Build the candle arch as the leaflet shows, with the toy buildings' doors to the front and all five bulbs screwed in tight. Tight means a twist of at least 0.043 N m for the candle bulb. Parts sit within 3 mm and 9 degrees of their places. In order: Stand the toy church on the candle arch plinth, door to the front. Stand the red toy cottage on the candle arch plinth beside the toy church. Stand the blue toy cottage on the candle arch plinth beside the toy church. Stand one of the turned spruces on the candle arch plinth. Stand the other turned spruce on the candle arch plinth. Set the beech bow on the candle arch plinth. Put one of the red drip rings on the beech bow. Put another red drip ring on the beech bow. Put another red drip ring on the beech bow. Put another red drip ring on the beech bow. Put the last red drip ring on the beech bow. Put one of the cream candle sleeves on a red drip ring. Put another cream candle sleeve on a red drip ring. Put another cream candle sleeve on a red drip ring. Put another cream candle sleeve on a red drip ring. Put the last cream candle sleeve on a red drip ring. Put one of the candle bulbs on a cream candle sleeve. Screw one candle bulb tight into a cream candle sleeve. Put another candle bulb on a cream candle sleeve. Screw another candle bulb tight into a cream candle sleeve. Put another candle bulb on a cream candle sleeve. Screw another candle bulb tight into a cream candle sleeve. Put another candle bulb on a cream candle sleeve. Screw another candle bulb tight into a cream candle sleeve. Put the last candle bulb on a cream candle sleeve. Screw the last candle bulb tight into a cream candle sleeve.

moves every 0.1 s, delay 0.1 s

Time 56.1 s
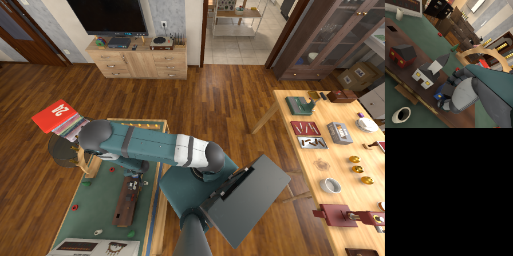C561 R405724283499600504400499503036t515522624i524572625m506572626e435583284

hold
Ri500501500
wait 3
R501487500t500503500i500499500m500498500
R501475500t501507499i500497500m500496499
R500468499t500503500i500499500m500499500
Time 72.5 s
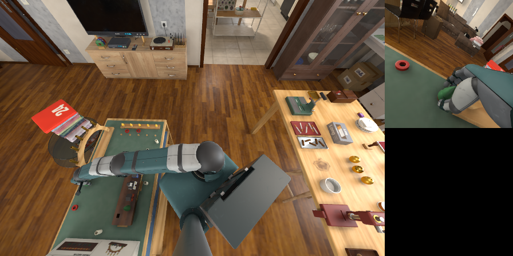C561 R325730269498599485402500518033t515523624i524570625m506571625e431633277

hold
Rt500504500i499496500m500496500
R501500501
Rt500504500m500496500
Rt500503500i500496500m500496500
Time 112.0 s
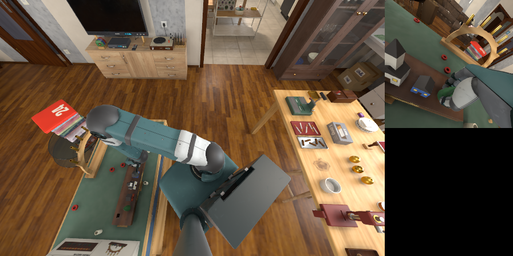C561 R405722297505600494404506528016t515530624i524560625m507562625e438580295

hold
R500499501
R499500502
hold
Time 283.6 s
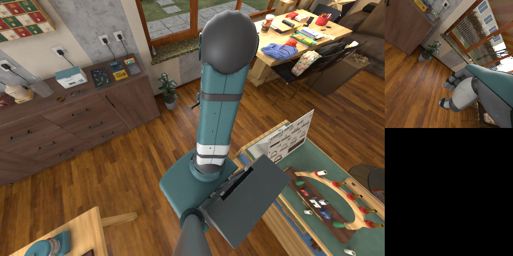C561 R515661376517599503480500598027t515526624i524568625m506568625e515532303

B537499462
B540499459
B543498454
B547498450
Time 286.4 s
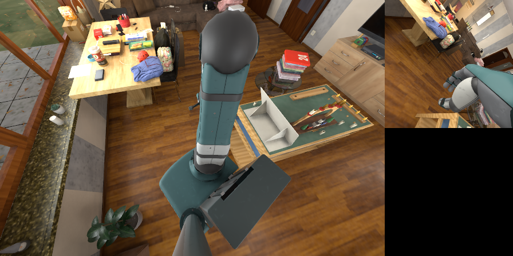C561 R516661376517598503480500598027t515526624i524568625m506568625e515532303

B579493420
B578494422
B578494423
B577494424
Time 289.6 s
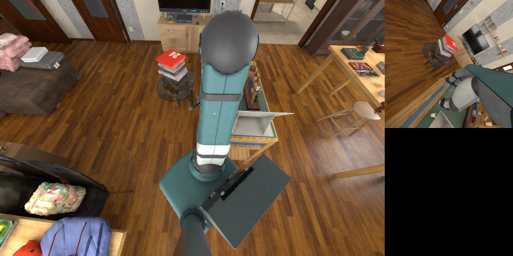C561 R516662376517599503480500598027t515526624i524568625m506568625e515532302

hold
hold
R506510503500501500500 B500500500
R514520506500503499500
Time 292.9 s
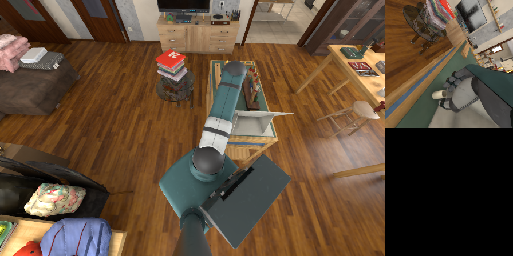C561 R555725395523597499504500600027t515526624i524568625m506568625e541585353

R500509500
R500503500
hold
hold
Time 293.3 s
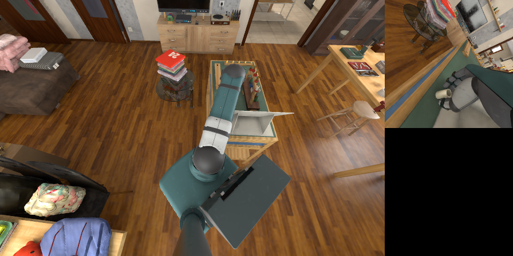C561 R556729395523597499504500600027t515526624i524568625m506568625e542589355

hold
Rt500506500i500494500m500495500
R501500500
Rt500506500i499494500m500495500
Rt500504500i499494500m500495500
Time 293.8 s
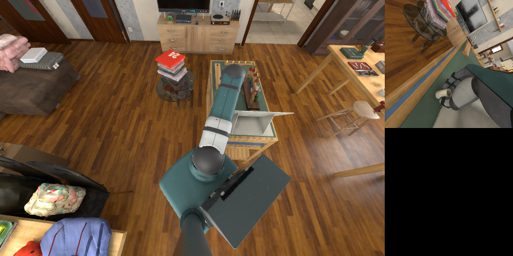C561 R556729395523597499504500600018t515531624i524563626m506564625e542589355

Rt500502500i500496500m500495500
Rt500499500i500499499m500495500
Rm500495500
Rt501506498i499496499m500500499
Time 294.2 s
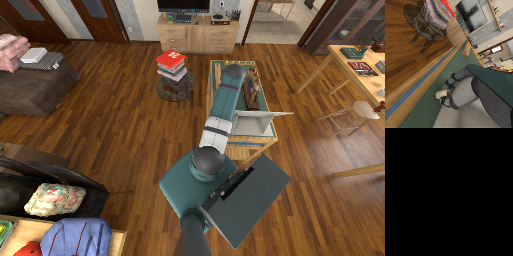C561 R556729395523597499504500600015t515530625i524561626m506559626e542589355

Rt501511497i499494499m500499499
Rt501509498m500500499
Rt501508498m500498499
Rt501508498
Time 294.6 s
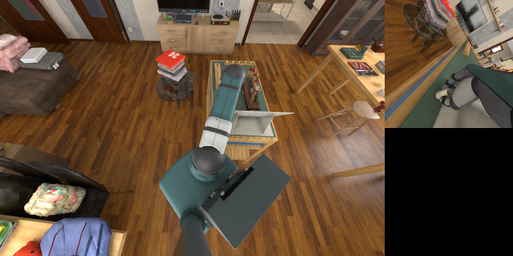C561 R556729395523597499504500600013t515532624i524560626m506560625e542589355

Ri499494498
R500498500m500497499
R500488500
R500477500
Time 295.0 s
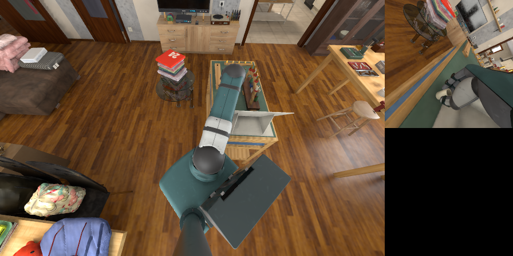C561 R556728395523597499504500600013t514532624i524560626m506559625e542589354

R500470500t502509498
R499469500
R495471499
R490474497500498500500
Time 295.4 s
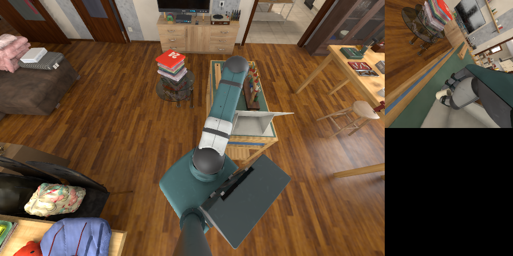C561 R555716395523597499504500600012t514532624i524560626m506559625e540579351

R480473495500496500500
R470471493500494500500
R462469491500493501500
R458469490500492501500t502510497i499493498m500496498
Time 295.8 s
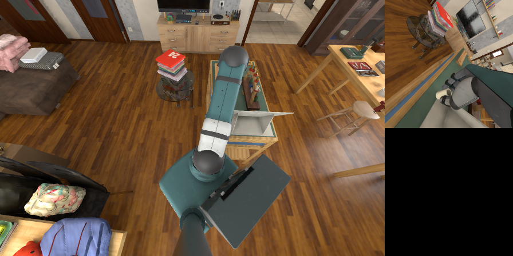C561 R546705393523597501497500600012t514532624i524560626m506559625e535568347

R456469489500491501500t503511497
R455469489500490501500
R454469489499490501500i498492498
R454468490499490501500t502511497
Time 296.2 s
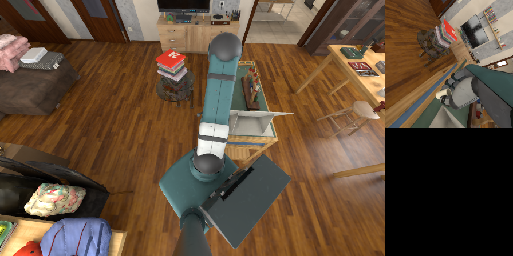C561 R529692389522597504485499599012t515532624i525559626m506559625e524556339

R454468490500489501500
R454468490500489501500
R454469489500489501500
R455469489500489501500
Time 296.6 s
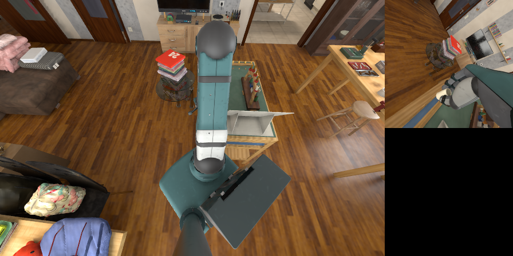C561 R511678385521598507470499595012t515532624i524559626m506559625e514545327

R457471490499489501500
R461473491499490501500
R466477493499492501500
R471481494500493501500
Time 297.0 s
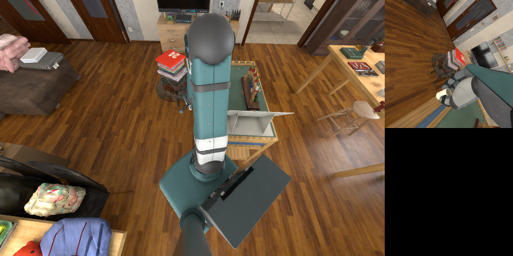C561 R495667381519598510456499590012t515532624i524559626m506559625e508537314

R477486496500495501500
R483490496500496501500
R490494498
hold
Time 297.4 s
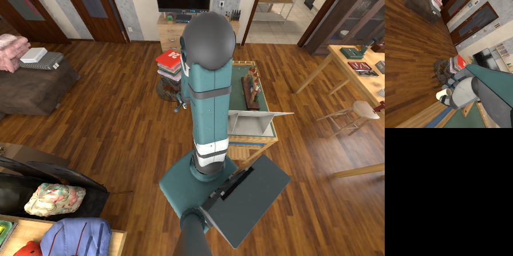C561 R487661379517598512450499587012t515532624i524559626m506559625e507534307

hold
hold
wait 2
Ri498491496m500497499 B499500501
B497500503
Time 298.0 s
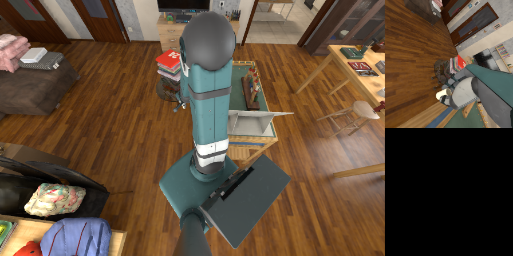C561 R486661379517598511450499587012t515532624i524559626m506559625e507534306

B493500507
Rt501507498i499494498m500499500 B489500512
B485500516
Rt502508498 B481500520
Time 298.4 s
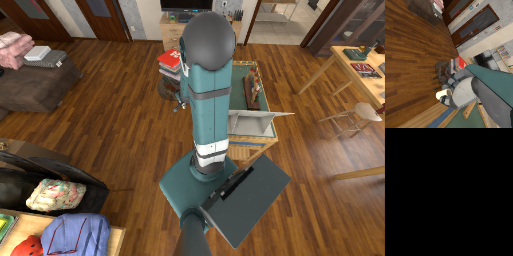C561 R486661379517598511450499587012t515532624i525559625m507559625e507534306

B477500524
R500500499 B473499528
B470499532
B466499535
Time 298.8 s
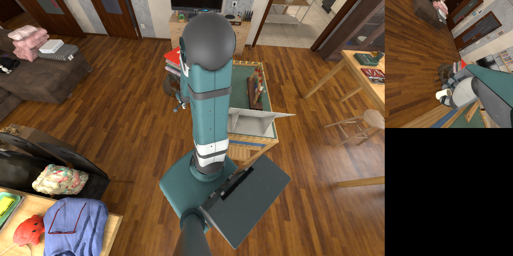C561 R486661379517598511450499587012t515532624i525559625m507560625e506534307

B462499538
B459498542
R500499499 B456498546
B453498549
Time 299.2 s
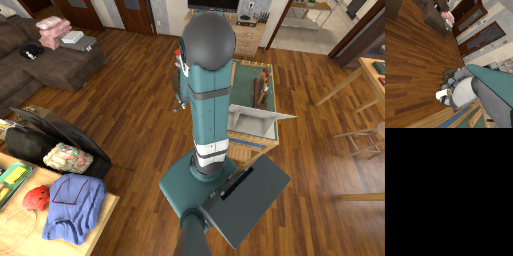C561 R486661379517598511450499587012t515532624i525559625m507560625e506534308

B449498551
R500500500 B446497555
B443497559
B441497562
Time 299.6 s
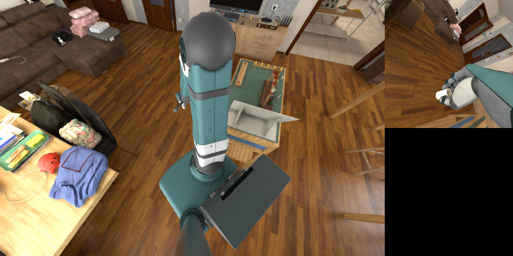C561 R486661379517598511450499587012t515532624i525559625m507560625e506534309

B439496563
B436496567
R500500499500499500500 B433496568
B431495570
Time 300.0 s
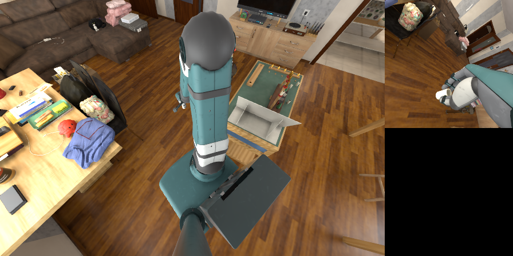C561 R486661379517598511450499587012t515532624i525559625m507560625e506534309

B429495574
B427495574
B425495575
B424494578
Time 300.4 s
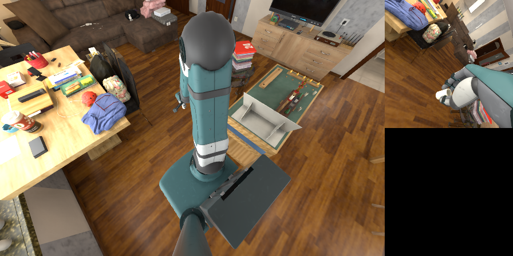C561 R486661379517598511449499586012t515532624i525559625m507560625e506534309

B424494579
B423494579
R500500501 B421494580
B420493582
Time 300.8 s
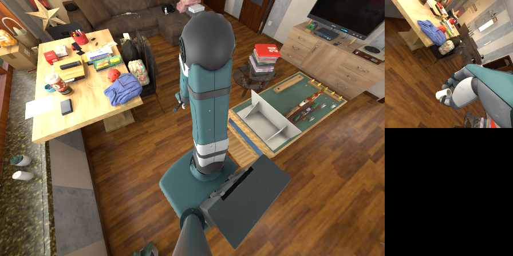C561 R486661379517598511449499586012t515532624i525559625m507560625e506534310

B419493582
B420493581
B420493581
B420493582
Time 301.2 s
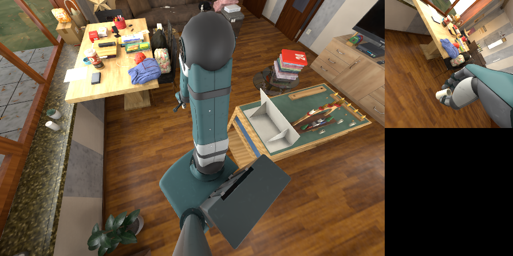C561 R486661379517598512449499586012t515532624i525559625m507560625e505534310

B420493580
B420494580
B421494579
B422494579
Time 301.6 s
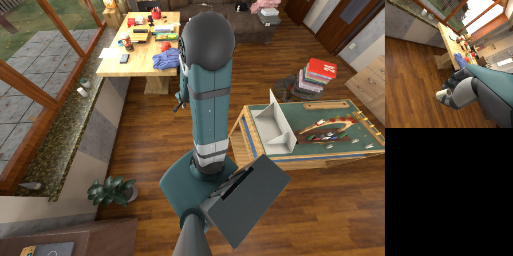C561 R486661379517598512449499586012t515532624i525559625m507560625e505534310

B423494578
B424494576
B425494575
B428494573
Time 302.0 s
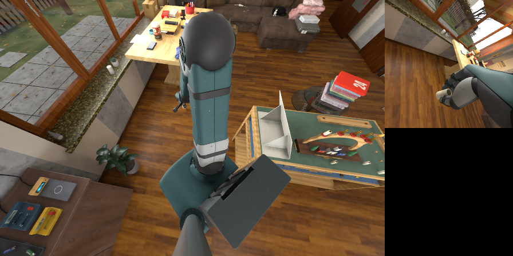C561 R486661379517598512449499586012t515532624i525559625m507560625e506534310

B429495570
B431495567
B433495566
B435496564
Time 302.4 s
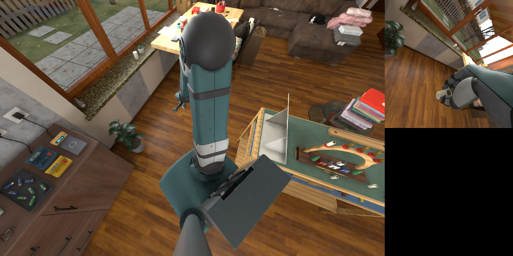C561 R486661379517598512449499586012t515532624i525559625m507560625e506534309

B438496559
B440497558
B443497556
B445497553
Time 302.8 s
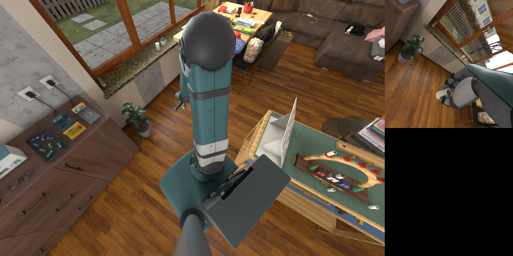C561 R486661379517598512449499586012t515532624i525559625m507560625e506534309

B449497550
R501500501 B452498546
B455498542
B458499540
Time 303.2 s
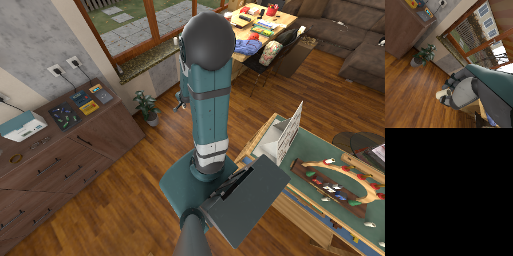C561 R486661379517598512449499586012t515532624i525559625m507560625e506534308

B461499537
B465499533
B469499531
B472499526
